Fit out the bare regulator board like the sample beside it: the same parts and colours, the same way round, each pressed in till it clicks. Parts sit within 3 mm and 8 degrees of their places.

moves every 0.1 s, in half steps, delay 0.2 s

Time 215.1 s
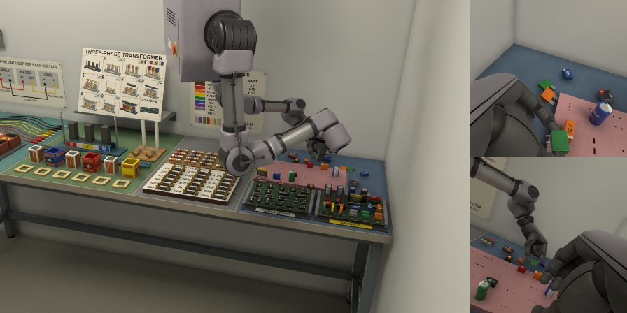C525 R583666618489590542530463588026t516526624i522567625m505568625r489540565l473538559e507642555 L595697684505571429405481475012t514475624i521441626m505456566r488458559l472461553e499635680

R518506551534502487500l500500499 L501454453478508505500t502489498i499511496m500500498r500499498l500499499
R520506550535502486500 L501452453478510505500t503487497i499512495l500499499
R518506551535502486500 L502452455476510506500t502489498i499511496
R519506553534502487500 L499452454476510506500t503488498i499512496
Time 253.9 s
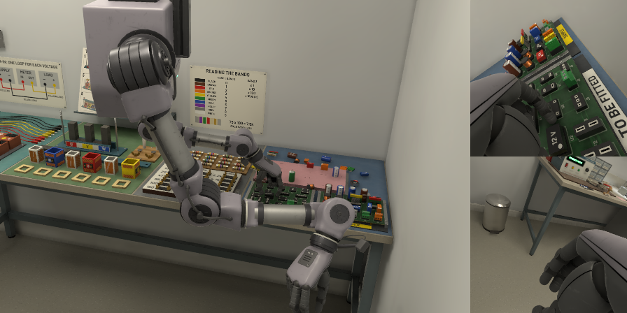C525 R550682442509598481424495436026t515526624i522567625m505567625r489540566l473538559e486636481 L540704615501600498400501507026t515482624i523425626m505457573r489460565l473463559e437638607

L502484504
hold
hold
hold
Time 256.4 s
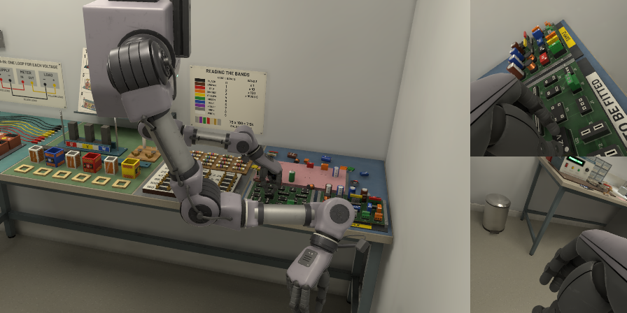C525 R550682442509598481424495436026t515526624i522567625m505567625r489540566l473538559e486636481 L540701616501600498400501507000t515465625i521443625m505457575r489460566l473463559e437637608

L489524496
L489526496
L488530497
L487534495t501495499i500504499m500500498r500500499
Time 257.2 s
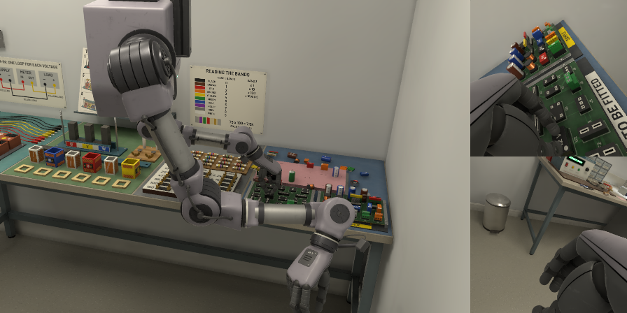C525 R551682443509598481424495436026t515526624i522567625m505567625r489540566l473538559e486636481 L540702616502600498400502507000t515464624i521443625m505457573r489460566l473463559e436637607

Lm500500497r500500497l500500498
Lm500500497r500500497l500500498
Lt500505503i500493503m500500505r500500505l500500504
L500500496t500506503
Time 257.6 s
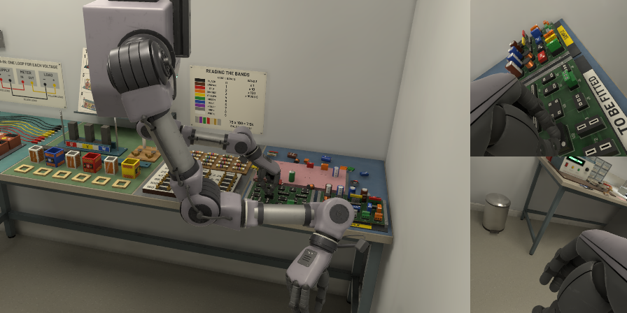C525 R550682443509598481424495436026t515526624i522567625m505567625r489540566l473538559e486636481 L538702616501600498400501507000t515460622i521450623m505456569r489460561l473463556e436637607

L500502496t500507503
R499500498
Lt500501500
Li500496501
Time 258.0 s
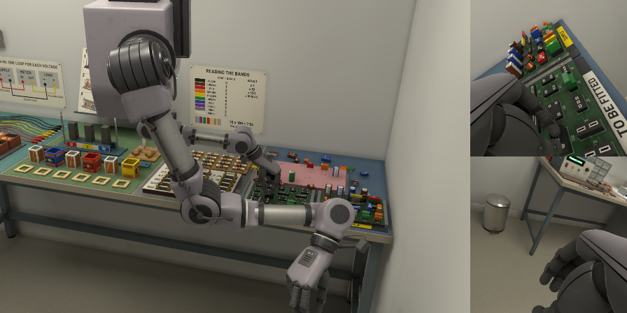C525 R550682442509598481424495436026t515526624i522567625m505567625r489540566l473538559e486637481 L539702615500600498400500507000t515463624i521444625m505457573r489460565l473463559e436637607

Lt500499499i500497501
L501504502t500502499i500493501
L506502504
L507488506503502501500t500502500i501492501
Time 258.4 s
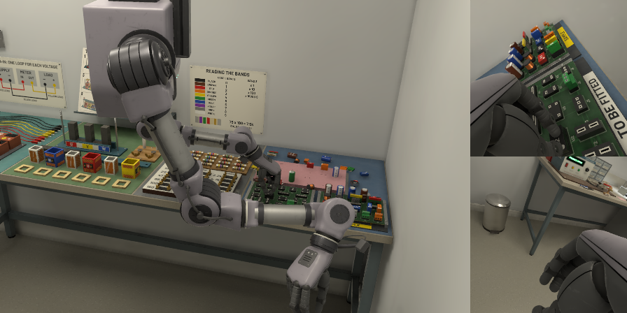C525 R550682442509598481424495436026t515526624i522567625m505567625r489540566l473538559e486636481 L539702615501600498400501507000t515464624i521445625m505456574r489460566l473463560e436637607

R500500500 L503470503i501492501
L500452500500500500500i500499500
L499438498i500503500
L500430500
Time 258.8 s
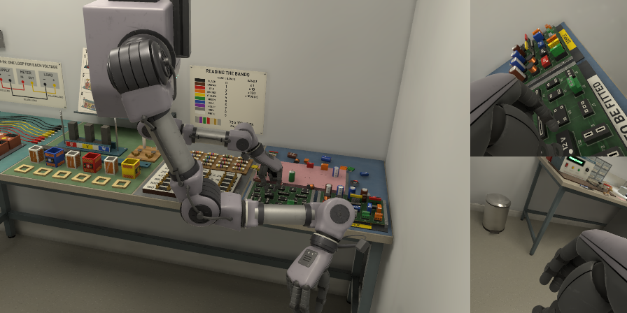C525 R550682442509598481424495436026t515526624i522567625m505567625r489540566l473538559e486636481 L540697615501600499400501507005t515467624i522437626m505456574r489460566l473463560e436637608

L500430500
L499452498
L499482498
hold
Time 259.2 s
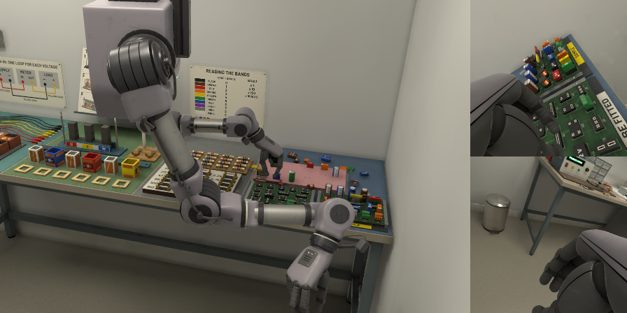C525 R550682442509598481424495436026t515526624i522567625m505567625r489540566l473538559e486636481 L540683615501600499400501507004t515467624i522440626m505456574r489460566l473463560e434634614

hold
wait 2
B500501499
L500500500 B503507495
B507518489
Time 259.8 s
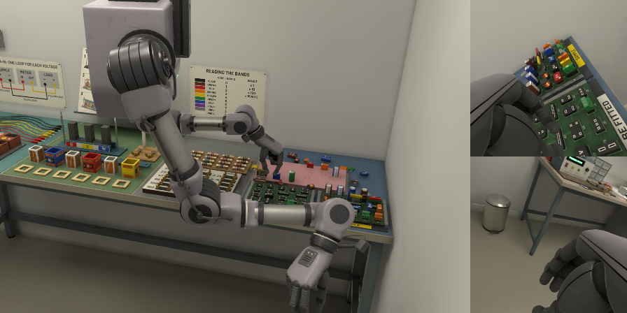C525 R550682442509598481424495436026t515526624i522567625m505567625r489540566l473538559e486636481 L540682615501600499400501507004t515467624i522441626m505456574r489460566l473463560e434634615

B512529482
B517539476
B521548470
B524554465
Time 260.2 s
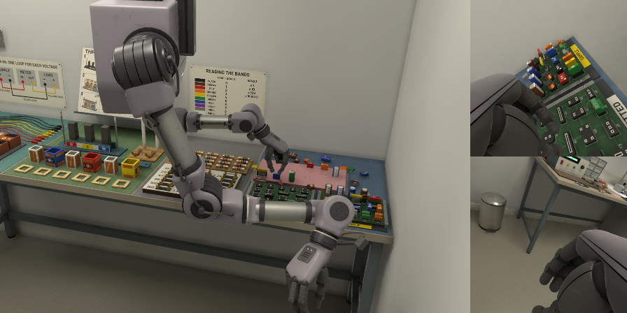C525 R550682447509598481421495439026t515526624i522567625m505567625r489540566l473538559e487636486 L546682620501600499401501511004t515467624i522441626m505456574r489460566l473463560e439634622

B525558463
B526560462
B526559462
B525556463
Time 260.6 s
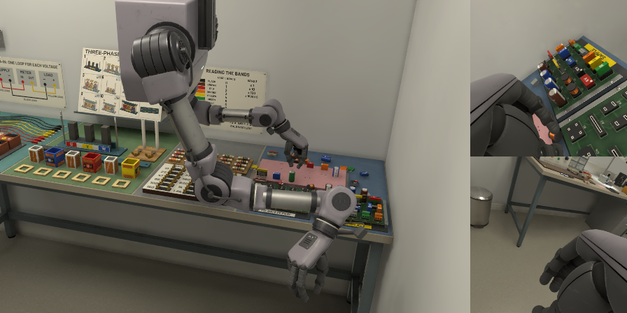C525 R552682460507598480415495447026t515526624i522567625m505567625r489540566l473538559e492636504 L566682632501600499402501521004t515467624i522441626m505456574r489460566l473463560e459634644

B523552466
B521547470
B517538476
B512528482
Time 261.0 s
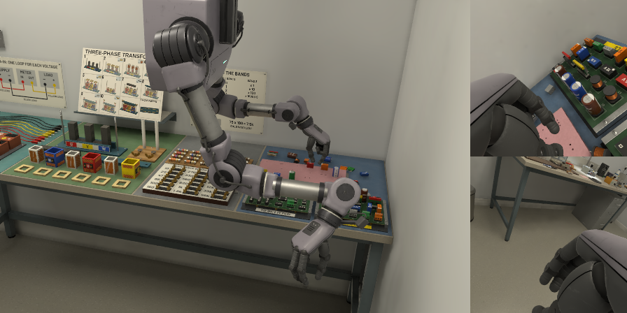C525 R555682473504598480410495457026t515526624i522567625m505567625r489540566l473538559e501636524 L588682643500600499405501532004t515467624i522441626m505456574r489460566l473463560e483634667

B507517488
B503507495
hold
hold
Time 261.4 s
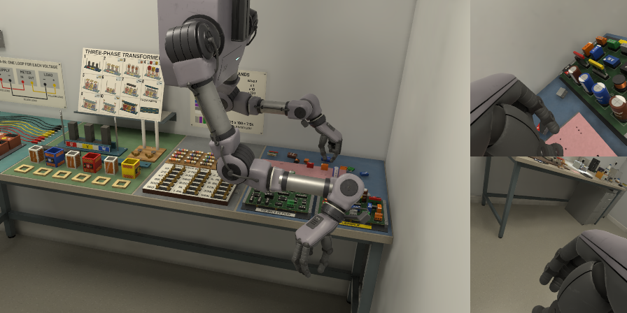C525 R557682479503598479408495461026t515526624i522567625m505567625r489540566l473538559e506636534 L598682647500600498407501537004t515467624i522441626m505456574r489460566l473463560e496634678

hold
hold
L498506514505486502500t500502500i500498500
L493512529511470504500t500505500i500495500
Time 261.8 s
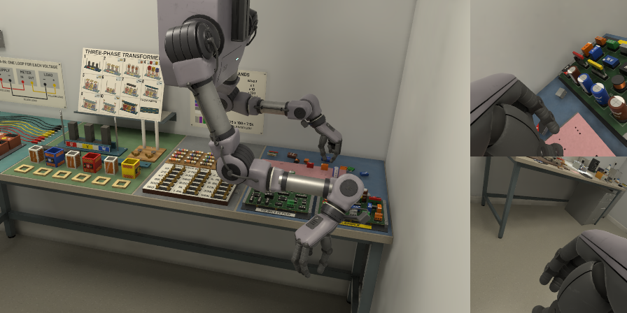C525 R556682478503598479408495461026t515526624i522567625m505567625r489540566l473538559e506636534 L597682646500600498407501536004t515467624i522441626m505456574r489460566l473463560e497634678

L491514535512464503500t500508500i501491500
L492512536512464503500t500510500i501490500
L494512536513464505500t500509500i501491500
L494514536513464505500
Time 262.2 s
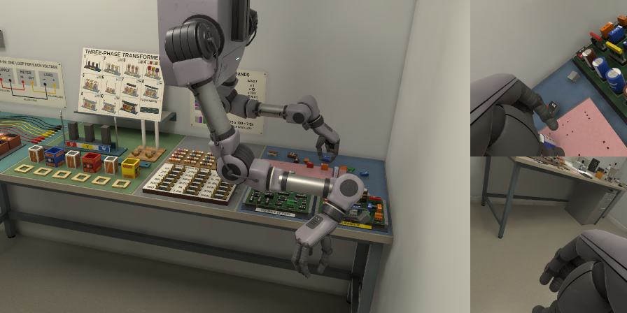C525 R556682478503598479408495461026t515526624i522567625m505567625r489540566l473538559e506636534 L596684653498600505401497516013t515473624i522434626m505456574r489460566l473463560e495635674

L494514536513464505500i500498500
L494514536513464505500
L494512536512466503500
L494512536512466503500
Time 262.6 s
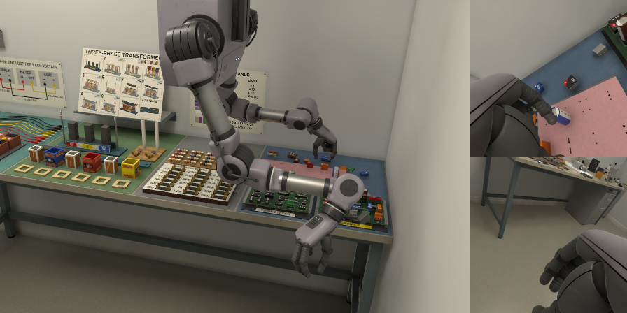C525 R557682478503598479408495461026t515526624i522567625m505567625r489540566l473538559e506636534 L595687660492599512401493492023t515480624i523427626m505456574r489460566l473463560e494637670

L494514536513464505500
L494514536513464505500
L494512536513466505500
L494514536513466505500
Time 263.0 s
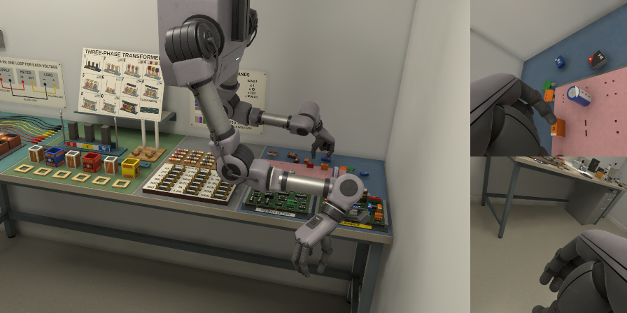C525 R557682478503598479408495461026t515526624i522567625m505567625r489540566l473538559e506636534 L593690669485597518408492462023t515480624i523427626m505456574r489460566l473463560e497638666

L495514537513464505500
L495514537513464505500
L495512537513466505500
L494512536513466505500
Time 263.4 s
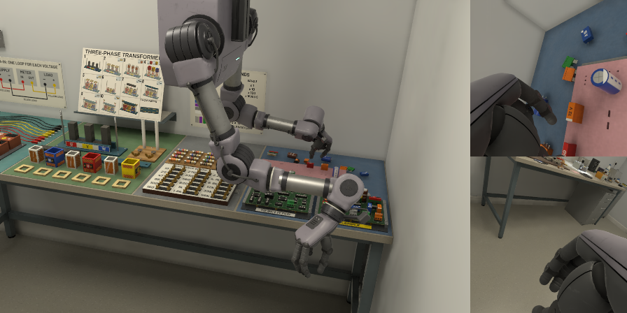C525 R557682478503598479408495461026t515526624i522567625m505567625r489540566l473538559e506636534 L591693677476595522421494439023t515480624i523427626m505456574r489460566l473463560e502639664

L495512537513464505500
L495514537513464505500
L495514537512466503500
L494514536512466503500
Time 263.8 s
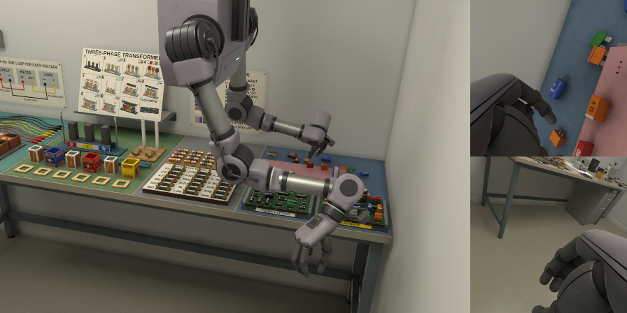C525 R557682478503598479408495461026t515526624i522567625m505567625r489540566l473538559e506636534 L590695685466591523440498420023t515480624i523427626m505456574r489460566l473463560e509640663

L495512537513464505500
L495512537513464505500
L495512537513466505500
L494512536511468504500
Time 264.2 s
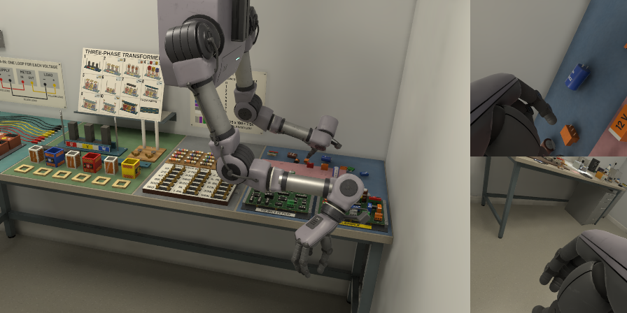C525 R557682478503598479408495461026t515526624i522567625m505567625r489540566l473538559e506636534 L588698693458588521463505407023t515480624i523427626m505456574r489460566l473463560e518639663

L496508521505480502500
L499502507503494501500
hold
hold
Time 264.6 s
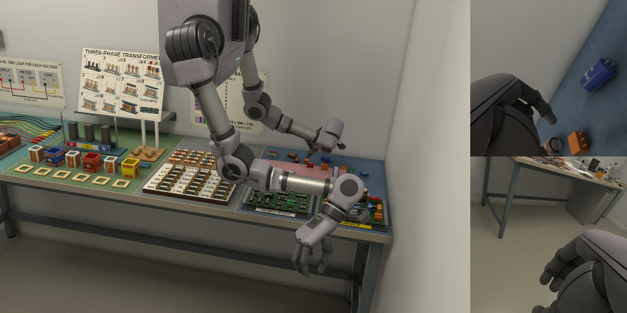C525 R557682478503598479408495461026t515526624i522567625m505567625r489540566l473538559e506636534 L587700699452586518481510402023t515480624i523427626m505456574r489460566l473463560e527637663

L502524499500502500500
L502546499500504500500
L497544499
L496530502
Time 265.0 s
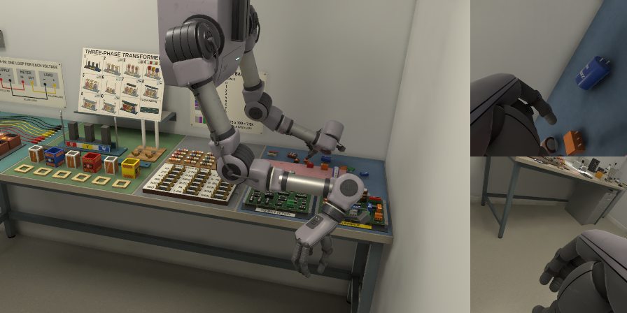C525 R557682478503598479408495461026t515526624i522567625m505567625r489540566l473538559e506636534 L587704699452586519480511403023t515480624i523427626m505456574r489460566l473463560e528637662

L496516502
hold
hold
Lt501498500i500502500
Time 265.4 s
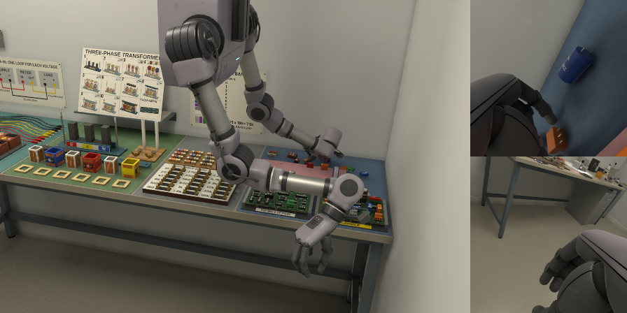C525 R557682478503598479408495461026t515526624i522567625m505567625r489540566l473538559e506636534 L587709699452586519480511403023t514480624i523427626m505456574r489460566l473463560e530637660

L500500500t501495500i500505500
hold
Lt501495500i500505500
Lt500496500i499505500
Lt500497500i499505500
